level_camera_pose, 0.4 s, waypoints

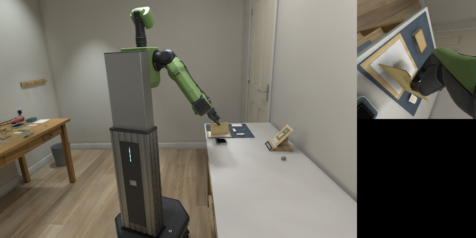R 264 476 1508, 60 75 -28, 13 26 96, 0, tips 15 41 124, 16 53 125, 7 45 63, -10 43 56. Base. Camera 561, -1 27 96, 100 4 0
R566619627560575472513526596000t500500500i500500500m500500500r500500500 B500500500

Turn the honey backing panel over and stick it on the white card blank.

R567627636558576472511526596000t502509497i502490497r500499501
